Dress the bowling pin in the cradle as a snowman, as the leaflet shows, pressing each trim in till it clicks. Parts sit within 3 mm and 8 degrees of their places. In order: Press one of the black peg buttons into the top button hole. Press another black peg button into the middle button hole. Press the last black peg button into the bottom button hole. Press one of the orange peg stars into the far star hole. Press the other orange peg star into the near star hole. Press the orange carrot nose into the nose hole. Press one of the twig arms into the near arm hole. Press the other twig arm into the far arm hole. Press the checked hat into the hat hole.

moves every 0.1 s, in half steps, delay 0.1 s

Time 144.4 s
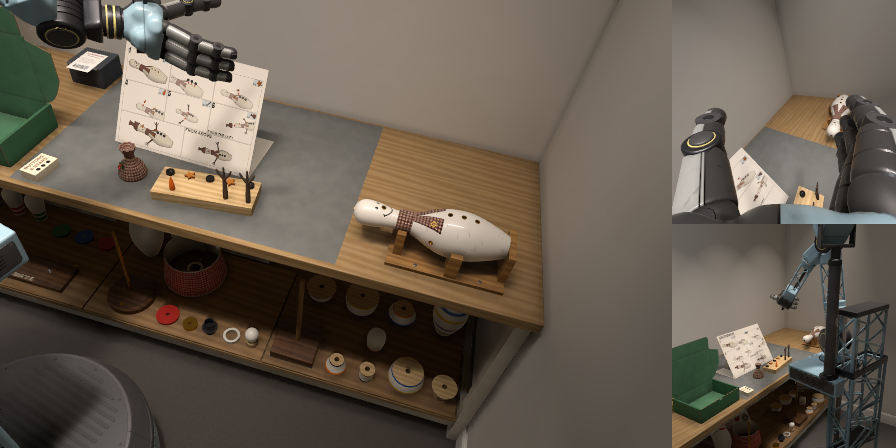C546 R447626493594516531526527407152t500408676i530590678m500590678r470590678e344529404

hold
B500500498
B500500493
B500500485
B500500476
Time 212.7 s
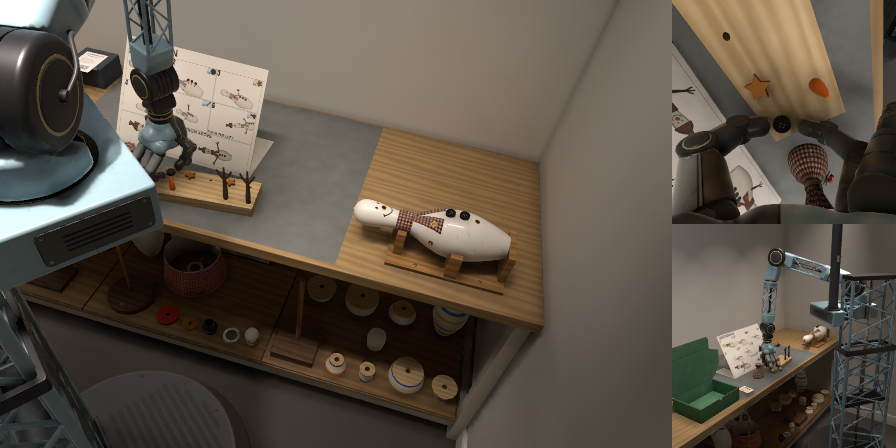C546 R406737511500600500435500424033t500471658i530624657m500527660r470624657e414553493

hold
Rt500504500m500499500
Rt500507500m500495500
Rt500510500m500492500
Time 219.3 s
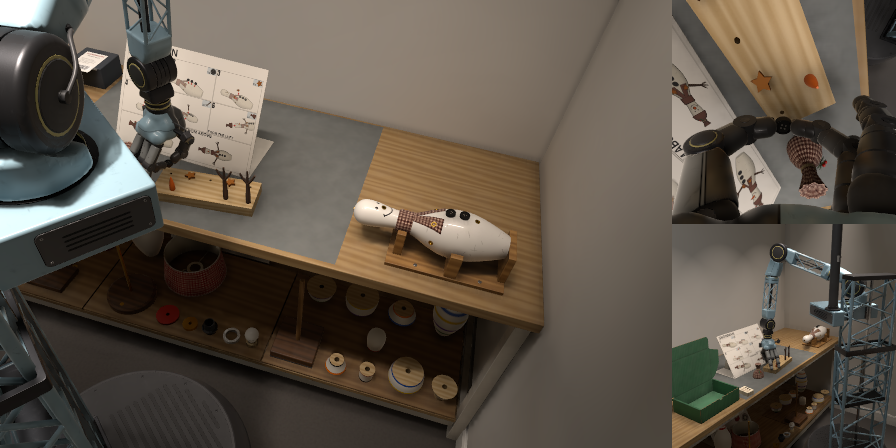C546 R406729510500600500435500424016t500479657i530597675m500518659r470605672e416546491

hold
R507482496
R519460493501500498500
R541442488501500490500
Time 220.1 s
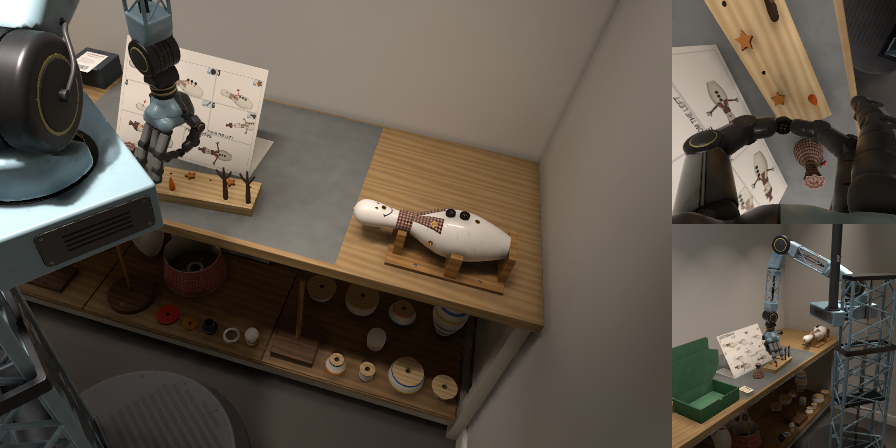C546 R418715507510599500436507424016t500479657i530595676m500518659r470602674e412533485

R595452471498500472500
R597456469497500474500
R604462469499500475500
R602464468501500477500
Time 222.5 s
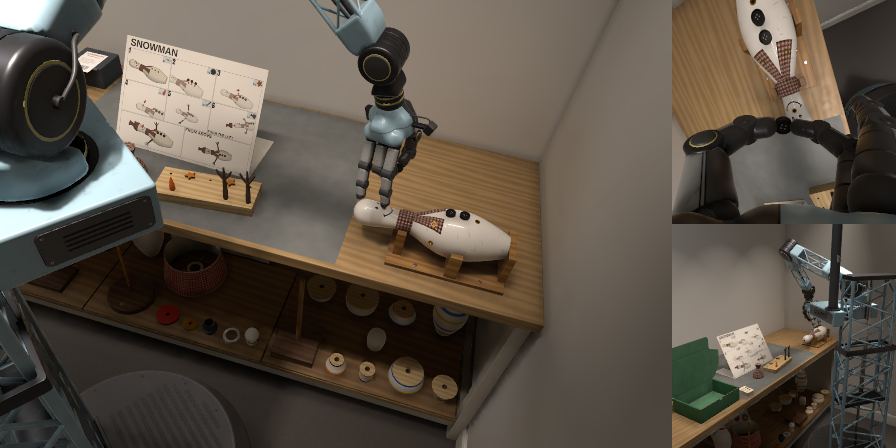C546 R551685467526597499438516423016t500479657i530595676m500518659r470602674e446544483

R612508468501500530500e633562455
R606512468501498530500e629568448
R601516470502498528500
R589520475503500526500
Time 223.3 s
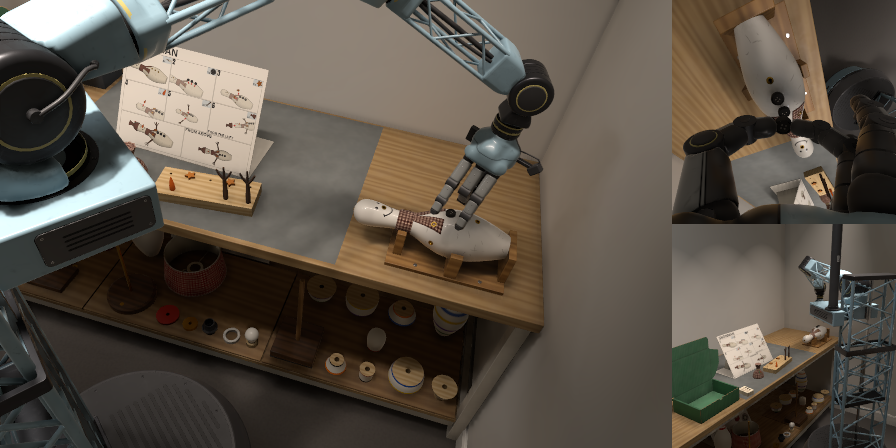C546 R590692455486599498437490423016t500479657i530595676m500518659r470602674e495573461

R543542490502500507500
R522532496
R508520500
R501512502
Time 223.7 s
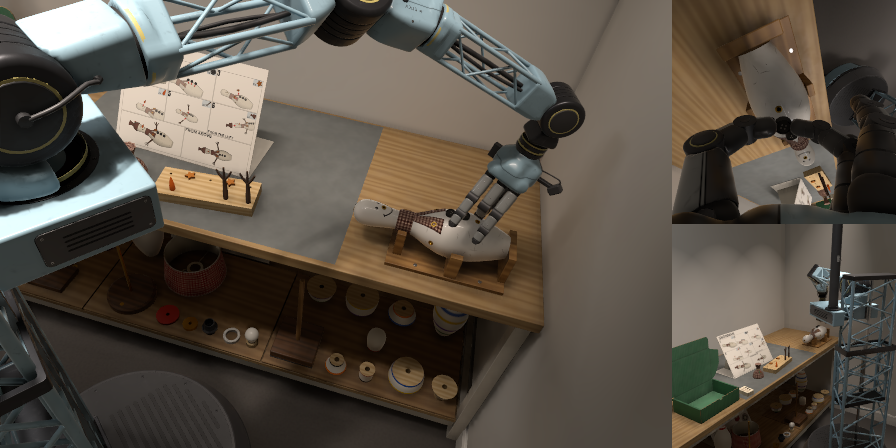C546 R599699452479598498438485423016t500479657i530595676m500518659r470602674e507587449

R499508502
hold
hold
R499498502501500498500
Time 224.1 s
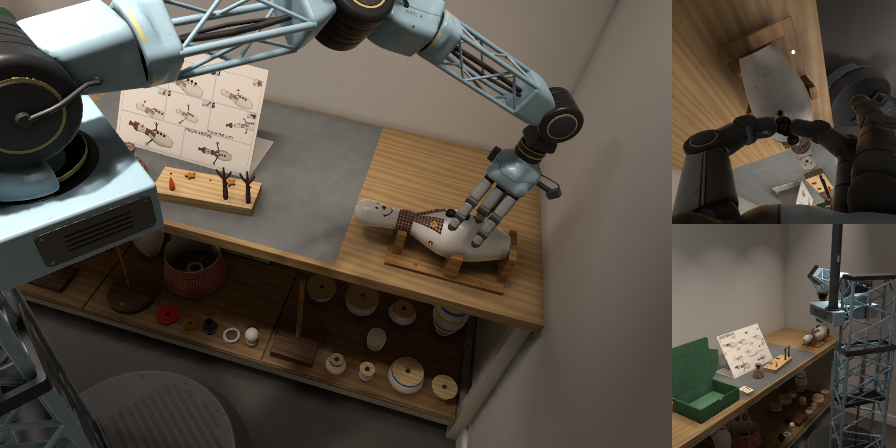C546 R599701453480598499438486423016t500479657i530595676m500518659r470602674e507588449

hold
R500500500
R498506499
R497518503499500502500
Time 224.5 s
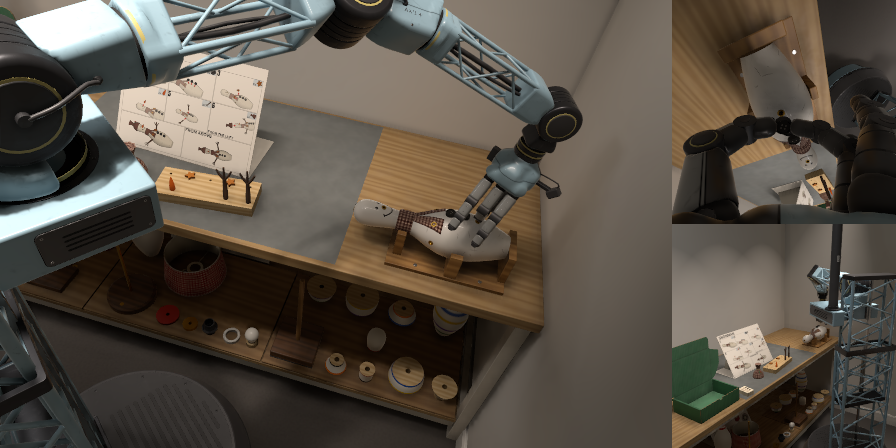C546 R600701453480598499438487423016t500479657i530595676m500518659r470602674e507587450

R496526507501500504500
R496524505
R498518501
R498514501
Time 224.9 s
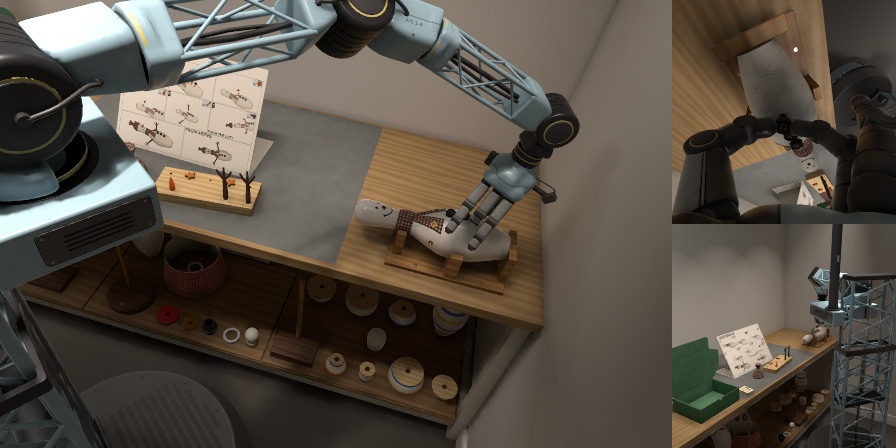C546 R599705454478598499438485423016t500479657i530595676m500518659r470602674e508591448

R498512499
Rt500508497m500485493r500499500
hold
hold
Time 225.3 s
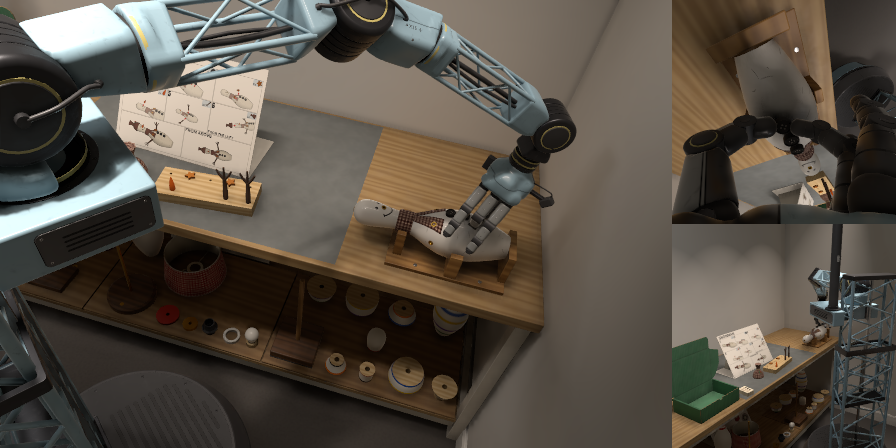C546 R598708454478598499438485423016t500479657i530595676m500518659r470601674e508592448

Rt500506497m500488494r500498501
Rt500503499m500495498r500499500
Rt500500499m500501500r500501500
Rt500499500r500501500
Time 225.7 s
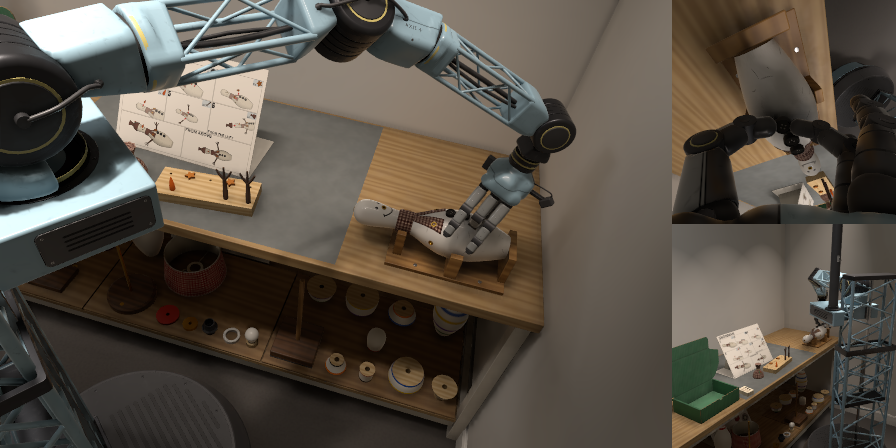C546 R598708454478598499438486423016t500479657i530595676m500518660r470599675e508592448

Rr500501500
Rt500499500m500500499
Rt500497499m500502499
Rt500494500m500505499
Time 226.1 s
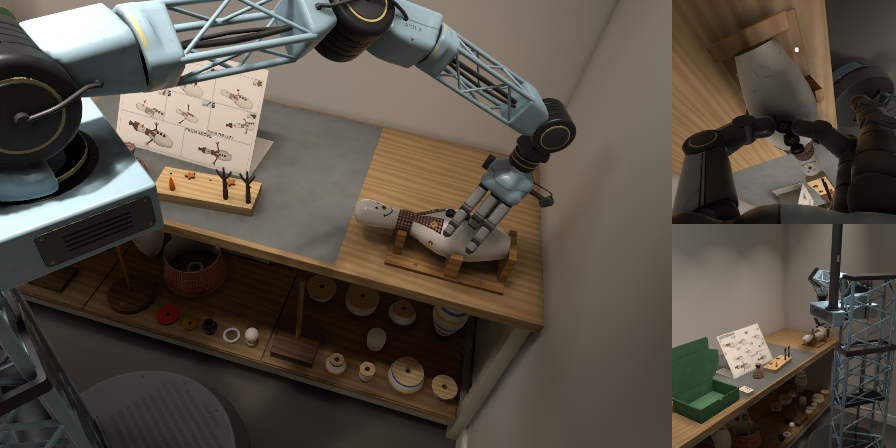C546 R598708454478598499438486423019t500477658i530595676m500520660r470601674e508592448

Rt500495500
Rt500498500i500512494m500503500r500510494
Ri500519489m500501501r500514491
Rt500500501i500519489r500514491
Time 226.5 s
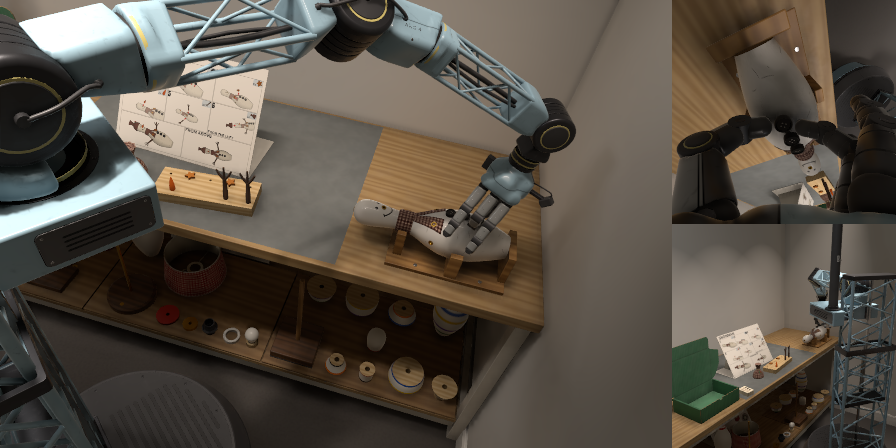C546 R598708454478598499438486423028t500473657i530597675m500524659r470602673e508592448

Rt500500501i500516489r500512491
R502494501i500512490r500510492
R502488501t500502500i500509492m500499500r500509492
R502484499501500498500t500505500i500506495m500495500
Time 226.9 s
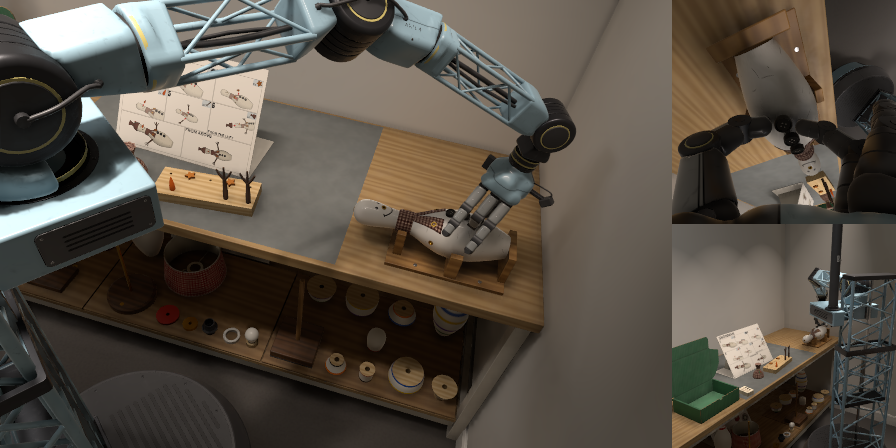C546 R598707454478598499438486423028t500473658i530619662m500525660r470618662e508592448

R500484500503500497500t500505500
R499488502508502494500t500504500m500495500
R498492501509502492500t500503500m500495500
R498496499506502494500t500503500m500495500
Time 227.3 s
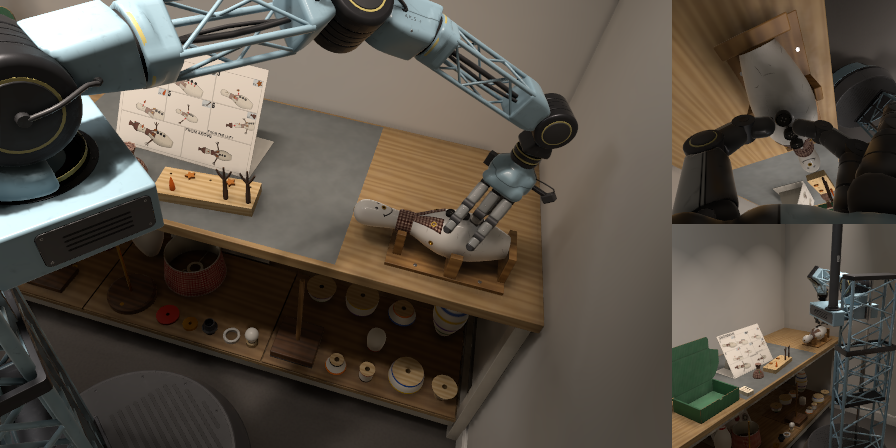C546 R599705454480598501438488423020t500477658i530625657m500521660r470624657e507588449

R498502499t500503500m500495500
R500504500t500504500m500495500
Rt500504500m500495500
R500504500t500504500m500495500
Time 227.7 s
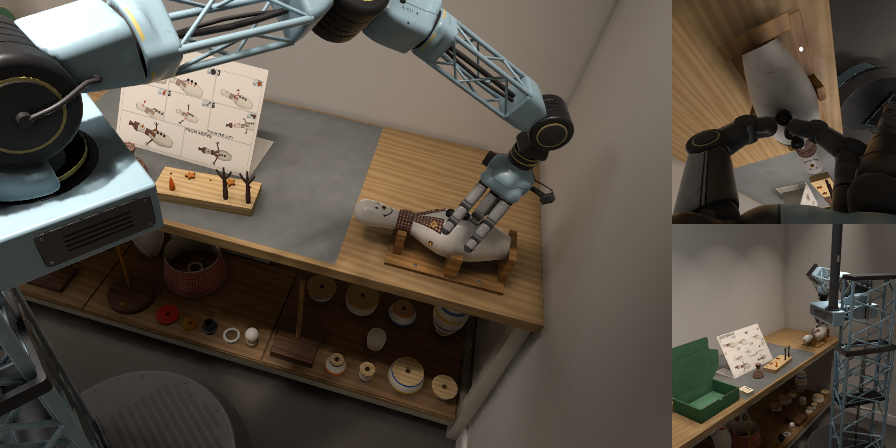C546 R599705454484599505436493423011t500480658i530625657m500514660r470625657e506585451

R498508499t500504500m500495500
R498514499t500505500m500495500
R498516501
R496518501t500504500
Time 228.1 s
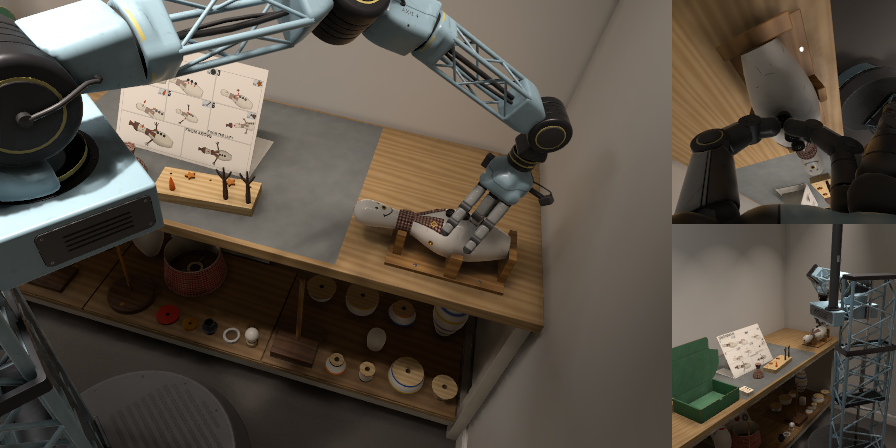C546 R599706454484599505436493423001t500485658i530625657m500509660r470625657e506586451

R494522500t500504500
R496524501
hold
Rt500503501
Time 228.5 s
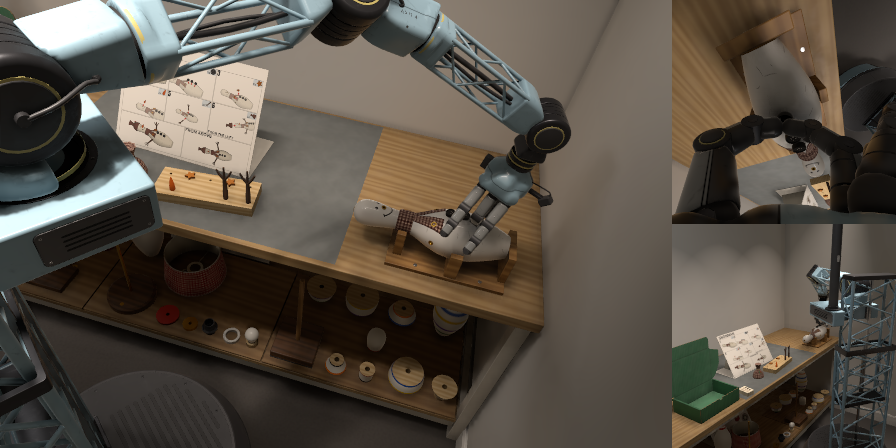C546 R599706454484599505436493423000t500487657i530625657m500508659r470625657e506587451

R494522498t500503501
R494520498
R497506497t500499500m500500501
R497488497t500500499i500498501m500498499r500498502
R482470503502502501500t500497500i500499501m500502500r500499501
R465454510504504499500t500491501m500510500
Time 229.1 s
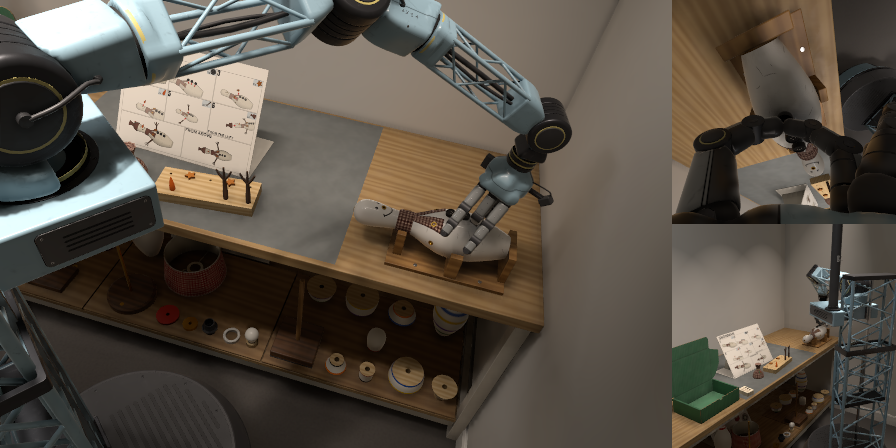C546 R598706454484599505436493423000t500487657i530624657m500508660r470624657e506586451

R442458520513512498500t500486501i500501499m500516501r500501499
R422470522520520498500t500487502m500515501
R409480524525524499500t500491501i500501499
R398482527529526501500t500496500
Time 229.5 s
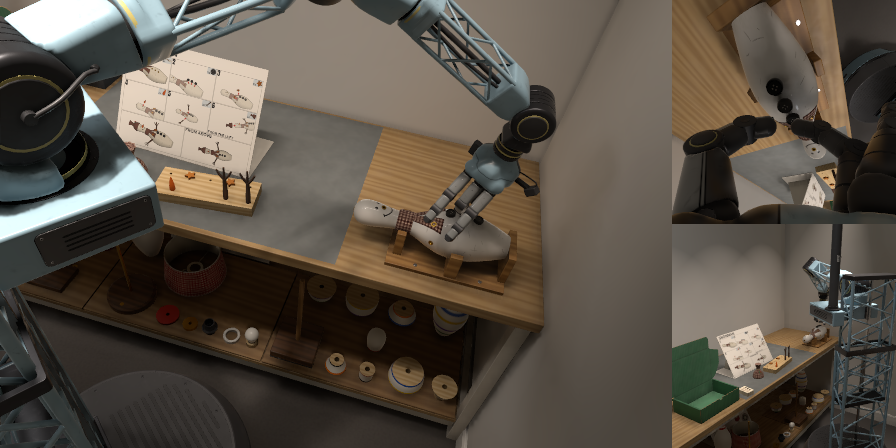C546 R587698458486598515430501429021t500476658i530624658m500521660r470624657e498570457

R393488530529528502500
R390492531524528503500t500499499
R390496531521526506500
R390498531517524507500
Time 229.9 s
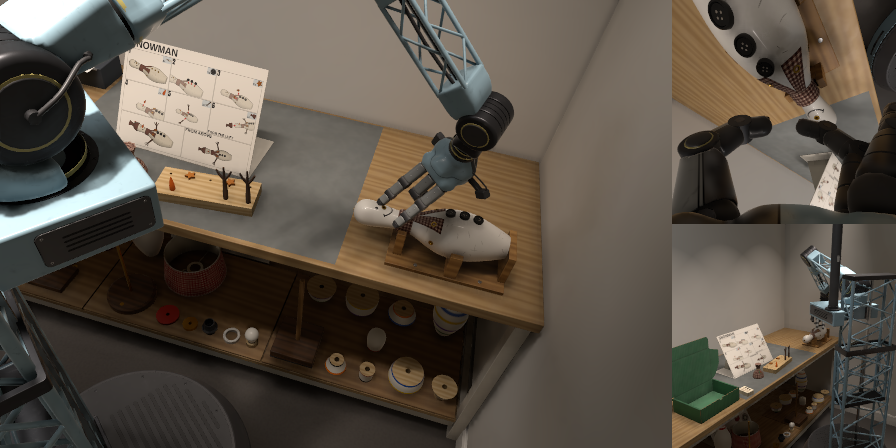C546 R566695464492593536417514446029t500473658i530625657m500525660r470625657e490551459

R391502534512522508500
R391504535508522509500
R389506533503522509500
R389506533501522509500
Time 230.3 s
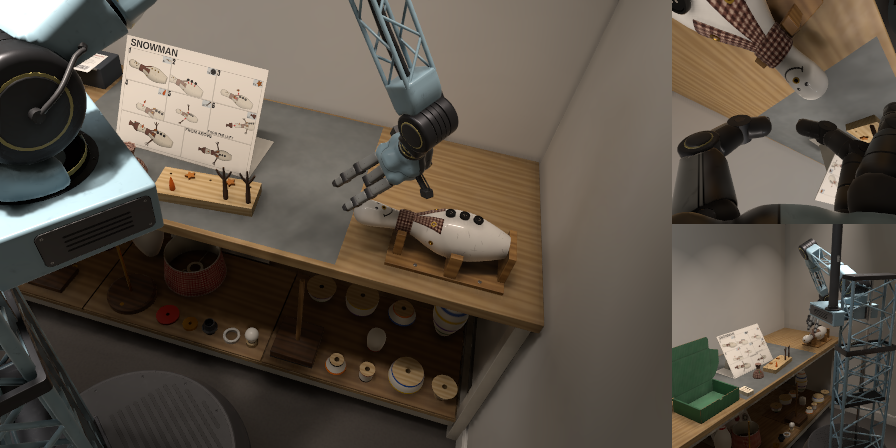C546 R543696472495588547408515463030t500472657i530625657m500525660r470625657e482541461

R389510533497520510500e438476533
R391512534493520508500
R391514535489520509500
R393512536485518508500
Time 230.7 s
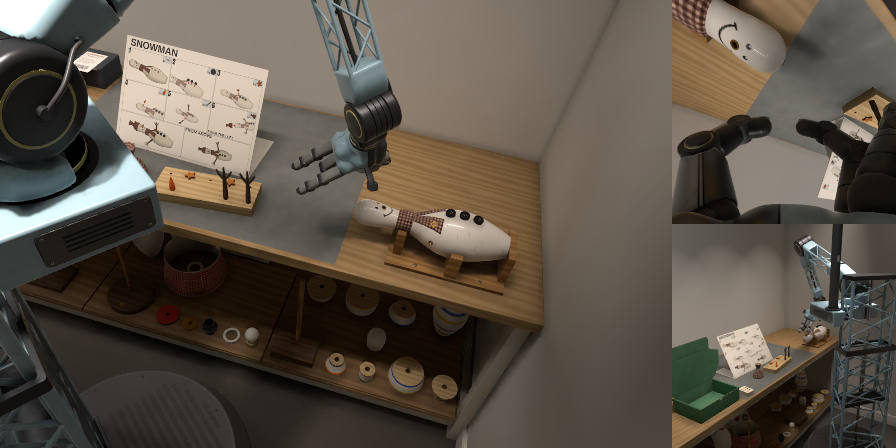C546 R520698479498589546403509478030t500472657i530625657m500525660r470625657e469535467

R393514536481518507500
R391518535479518506500
R390520537477518506500
R393520536475516505500
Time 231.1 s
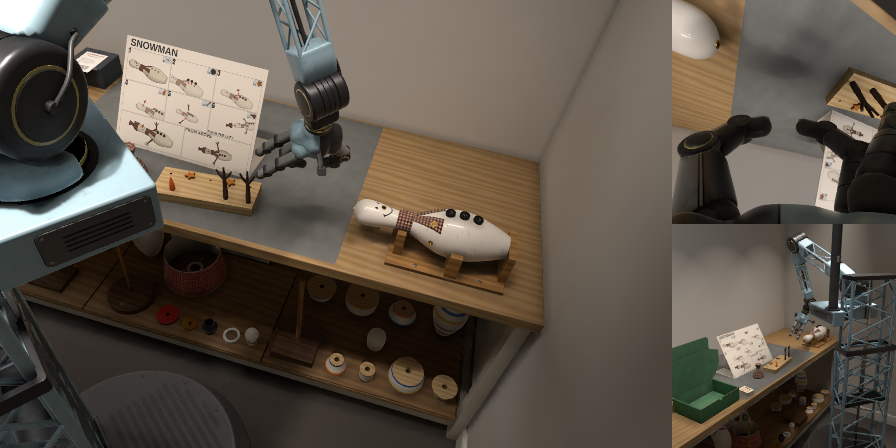C546 R497701486499593536400502491030t500472658i530625657m500525660r470625657e453530474

R397520535476514503500e431490519
R404520533478514504500e445492515
R411520529478512504500e466496508
R428518524482510503500e480498504
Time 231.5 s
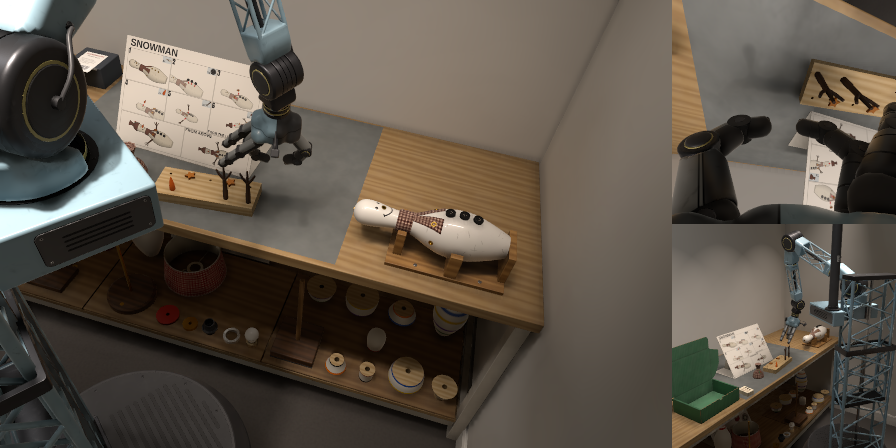C546 R476705493500598520400499503030t500472658i530625657m500525660r470625657e438528478

R444516520485508500500e479504508
R449516518487506500500e448514520
R442516518487506500500e410526533
R431522521487508500500e386536538
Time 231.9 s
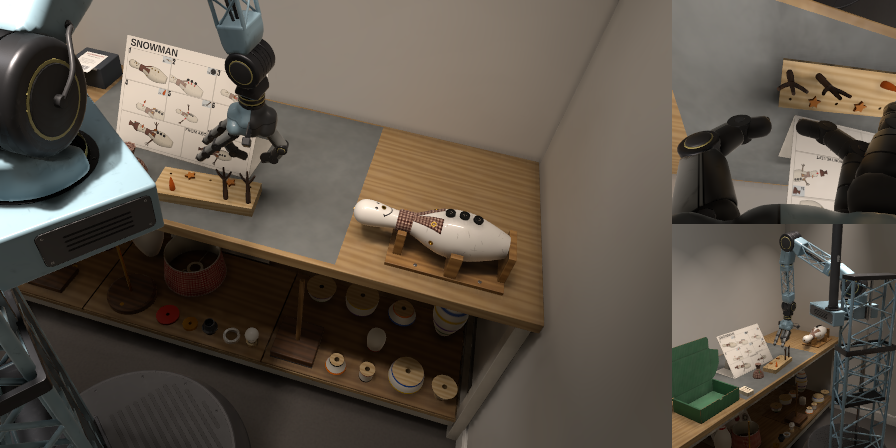C546 R462709497500600509400499509030t500472658i530625657m500525660r470625657e431529481

R421526526487510500500e374542535
R414532528490508499500
R405536529
R399542530
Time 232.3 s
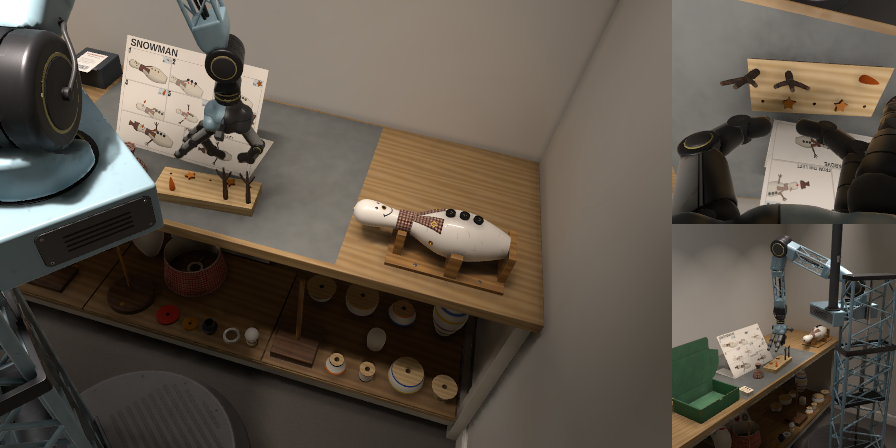C546 R447714502500600500401500515030t500472658i530625657m500525660r470625657e407537487

R401546530
R413546525
R430542523
R454534513
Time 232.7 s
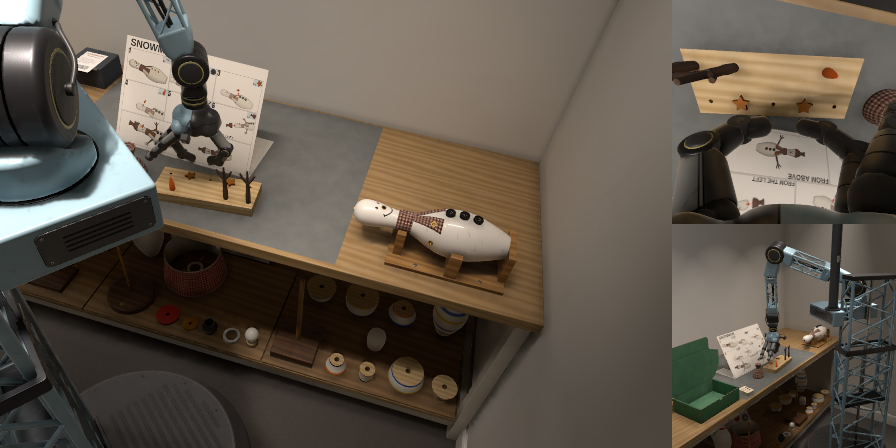C546 R426724509501600499401501515030t500472658i530625657m500525660r470625657e391546490

R474524509
R489514503
R495508503
hold
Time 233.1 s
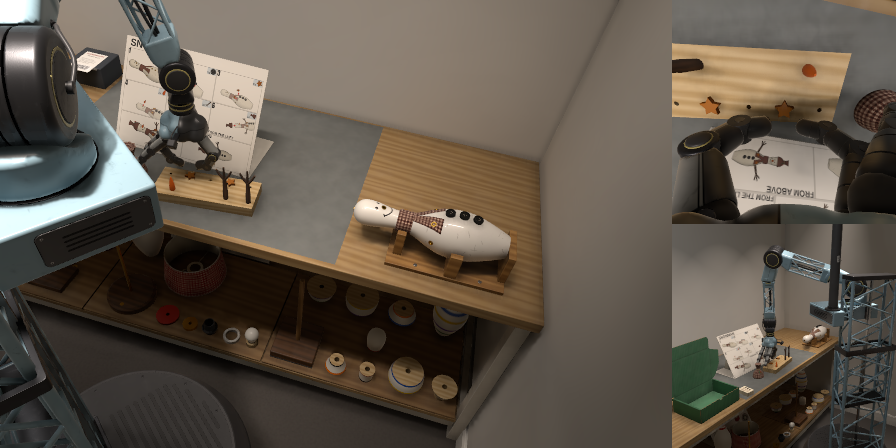C546 R420729511501600500401501515030t500472658i530625657m500525660r470625657e386551491

hold
hold
hold
hold
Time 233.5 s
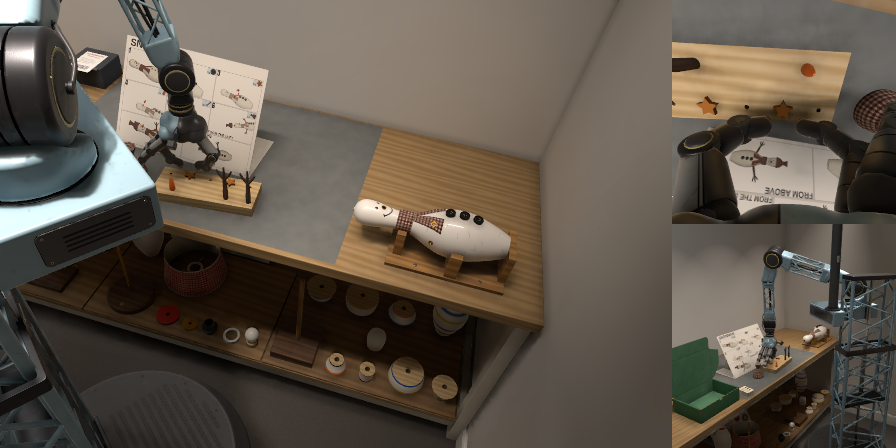C546 R419730511500600500401500515030t500472658i530625657m500525660r470625657e387551491

R501512498
R501522498
R501526498
R501524498
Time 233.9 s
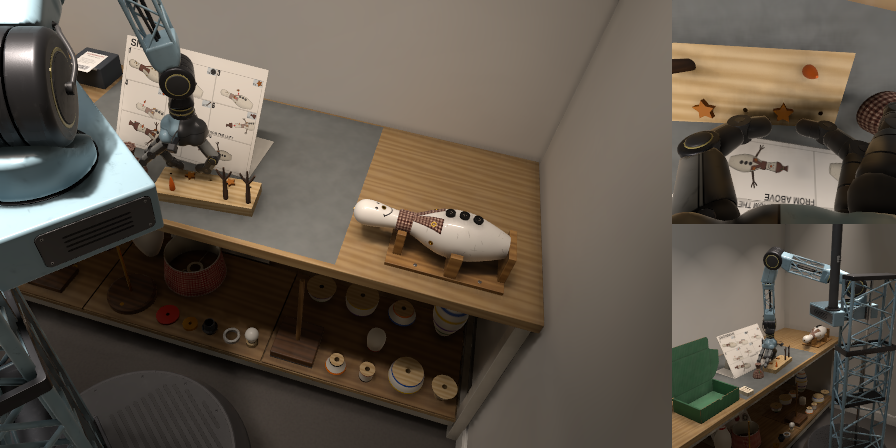C546 R419733511500600500401501515030t500472658i530625657m500525660r470625657e388553492

R500520500
R500518500
hold
R500504500
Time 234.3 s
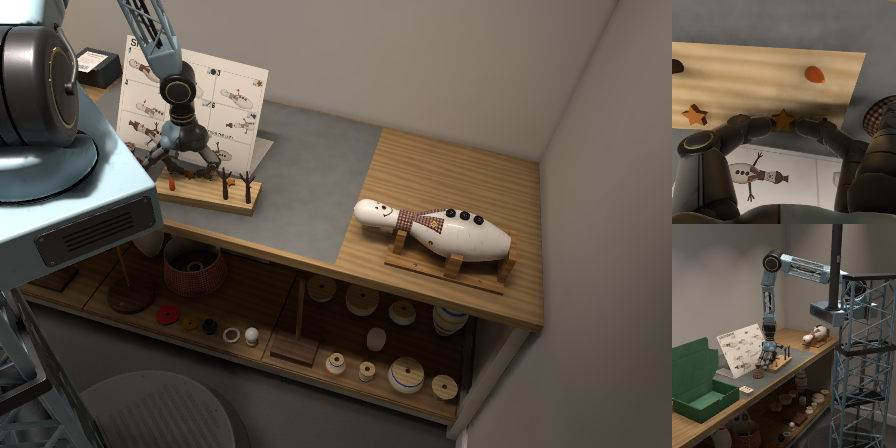C546 R419737511500600500401500515029t500472657i530625657m500525659r470625657e390557493

hold
Rt500502501m500499501
Rt500505501m500496501
hold
Rm500495500
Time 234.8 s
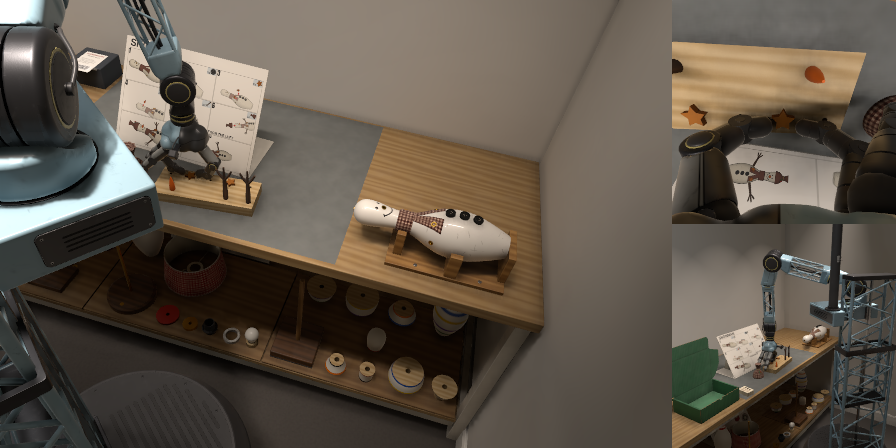C546 R419737511500600500401500515026t500474658i530625657m500524660r470625657e390557493

Rt500504500m500495500
Rm500495500
Rt500503500m500495500
Rt500504500m500495500
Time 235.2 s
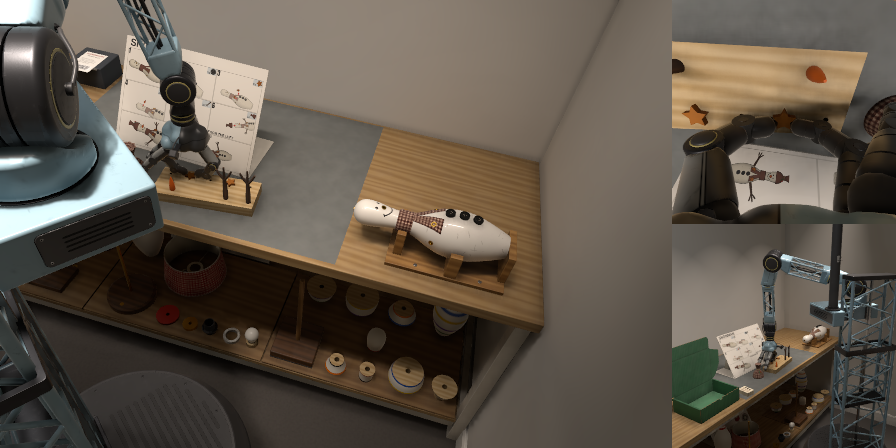C546 R420737511501600500401501515018t500477658i530625657m500518660r470625657e390557493

Rm500495500
Rt500504500m500501500
Rt500500499m500499500
Rt500502499i500497502m500496498r500498502
Rt500503498i500493506m500492497r500493506
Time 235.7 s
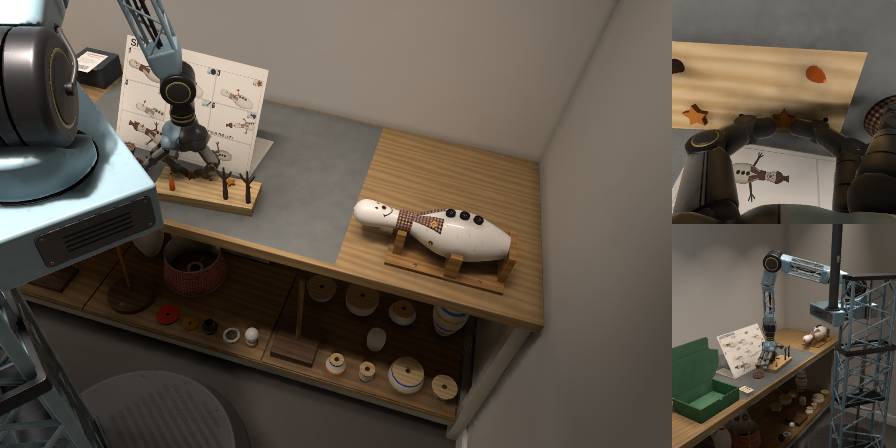C546 R420737511501600500401501515014t500479658i530625657m500516660r470625657e390557493

Rt500505498i500493506m500491496
Ri500492506r500492506
R499496498t500505498i500492506r500492506
R499490498i500492506r500492506
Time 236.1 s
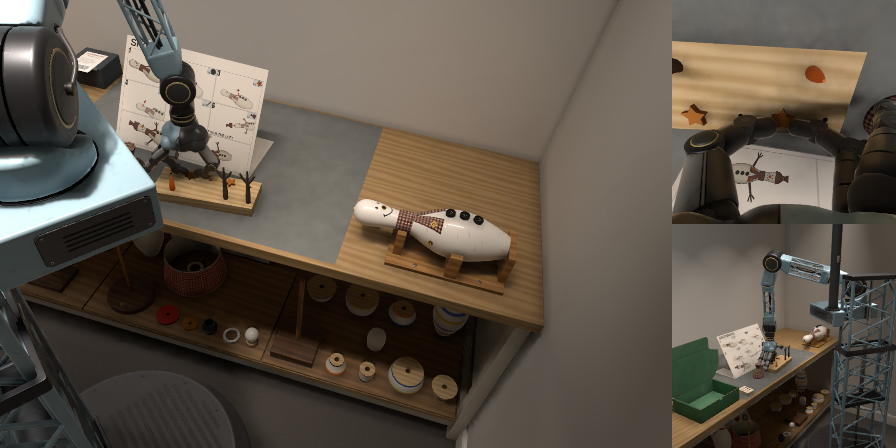C546 R419737511501600500401501515012t500479657i530616664m500515659r470617663e390557493

R501486498i500492505m500493497r500492505
R501482498t500503499i500492505m500496499r500492505
R500480500i500492505m500497499r500492505
R500478500i500494503r500494504
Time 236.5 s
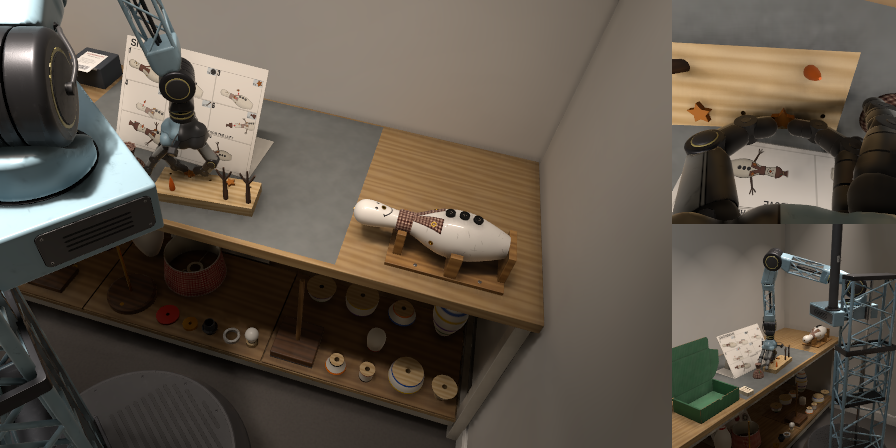C546 R419734510500600500401500515012t500479658i530607670m500514660r470607670e389555493

R500476500i500497501r500497502
R501476498m500496498
R501484498
Ri500501500
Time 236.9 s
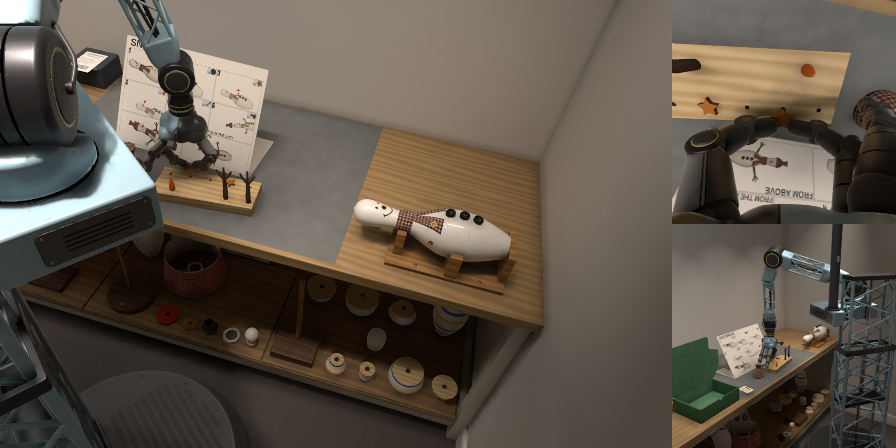C546 R419729510500600500401500515012t500479658i530602672m500515660r470603673e387551491

Ri500500501
Ri500499501r500499500
R502498501i500497501m500495498r500498501
R511484497t500504499i500497501r500497501
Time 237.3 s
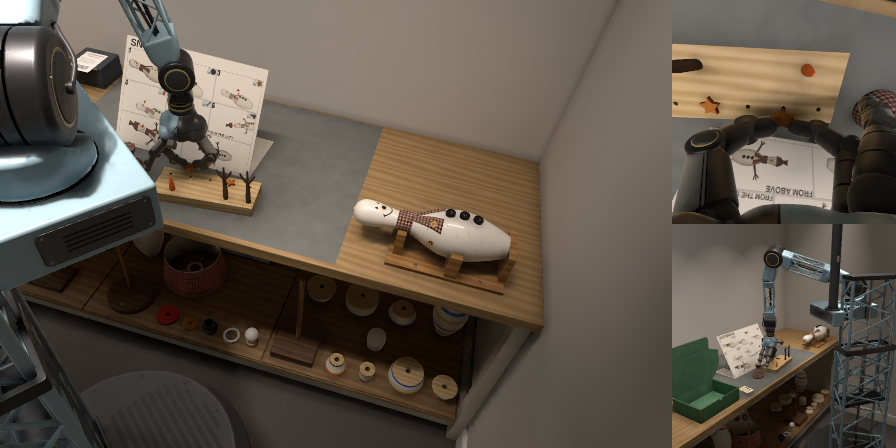C546 R419729510500600500401500515012t500479658i530602673m500515660r470602673e387550491

R525468495t500504498i500497501r500497501
R552456489i500497502m500494497r500496502
R574450483i500497502
R591450482500502500500t500504498i500497502m500493497r500497502
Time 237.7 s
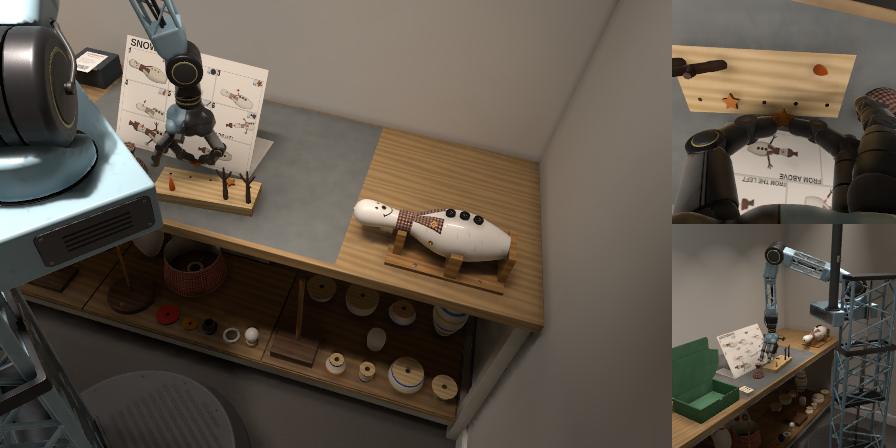C546 R427722509501600500401501515011t500480658i530599674m500515660r470598674e390545490

R596454479502504499500t500505498i500497501r500497501
R592460478507506496500m500492496e588456485
R591464478511510493500i500498501e594456481
R579472480511512493500m500491496e582464479
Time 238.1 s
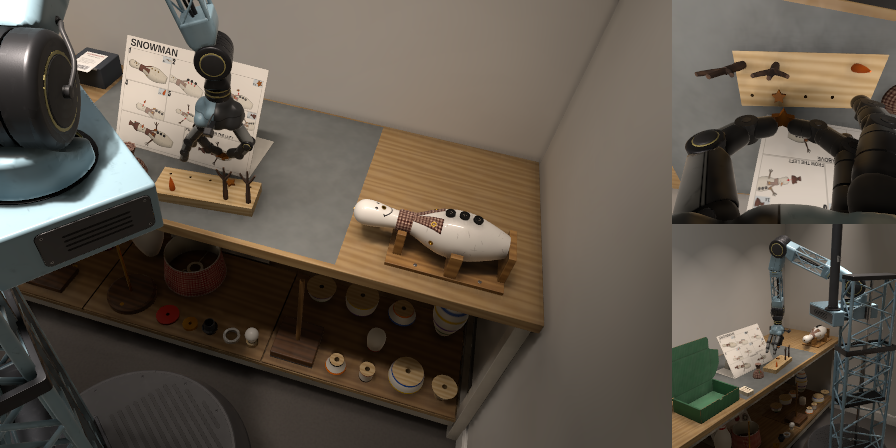C546 R446713505502600504402502519011t500480658i530595676m500514660r470595676e404536487

R564480484511510493500e557476484
R553484485512508493500t500506497e523488492
R553484485512510493500
R572480482515514492500
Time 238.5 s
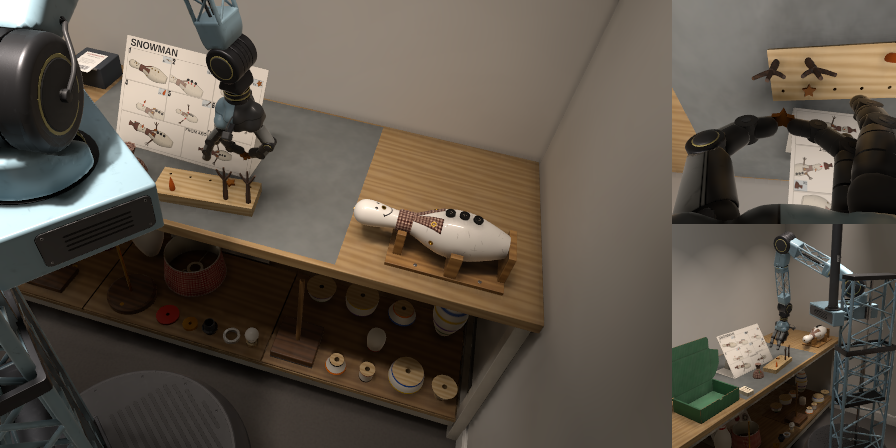C546 R460708502507599512404504526011t500480658i530595676m500514660r470595676e417531484

R591476478519518491500
R604476475522520490500
R606478474520522489500
R606480476515524492500e527522508
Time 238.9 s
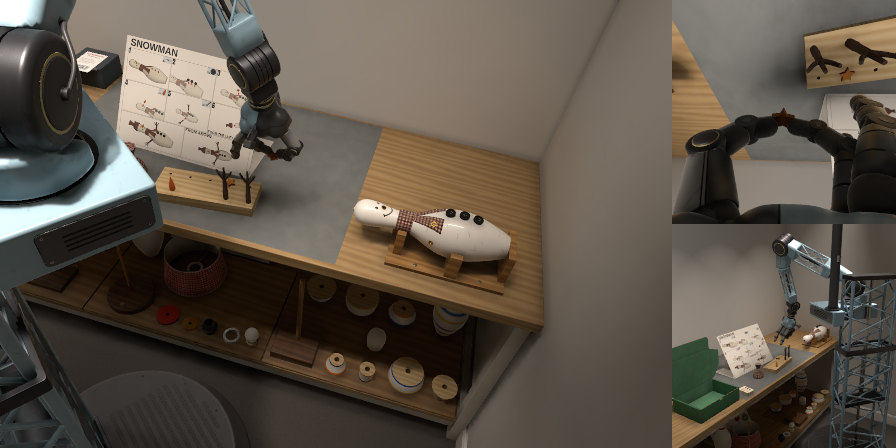C546 R479704497515596523408505539011t500480658i530595676m500514660r470595676e414534486

R606482476512526493500
R606484476510530495500
R606486476505530497500
R607488478499532498500
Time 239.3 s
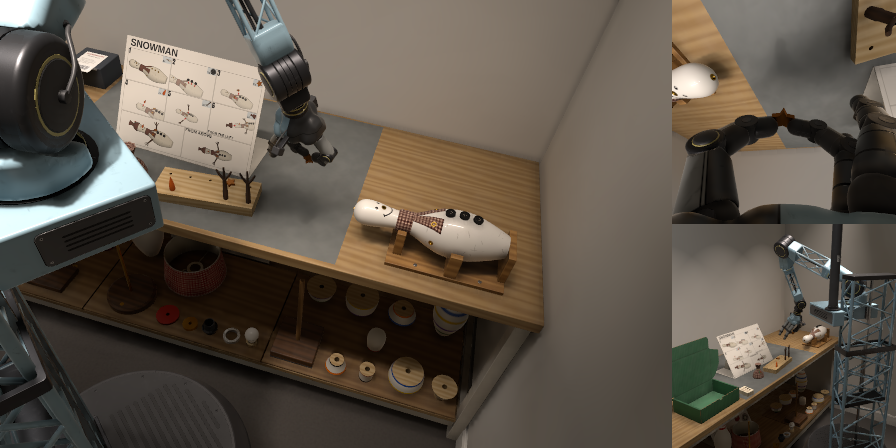C546 R498700493523593527416505555011t500480658i530595676m500514660r470595676e424536486

R605492478494532498500
R581494483492526500500
R552494489494518500500
R534496492494514500500e543486476
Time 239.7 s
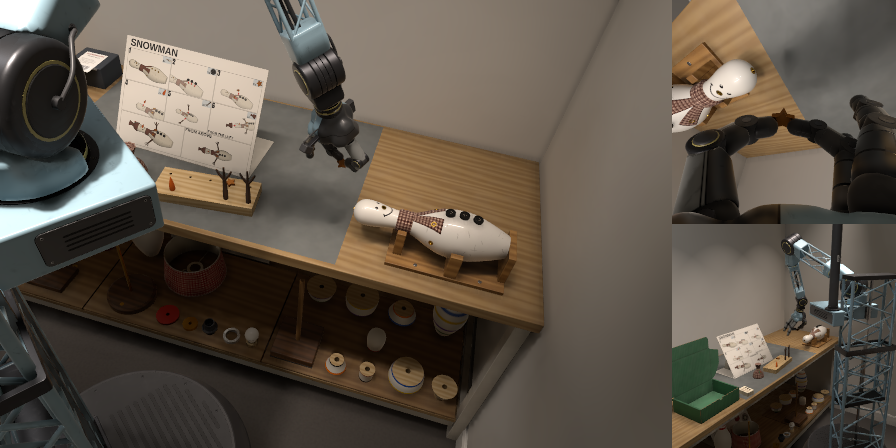C546 R520699488529594518431508572011t500480658i530595676m500514660r470595676e442533480

R531498495494512500500e549486471
R533498494494512500500e565480459
R536498492494512500500
R530500492494510500500
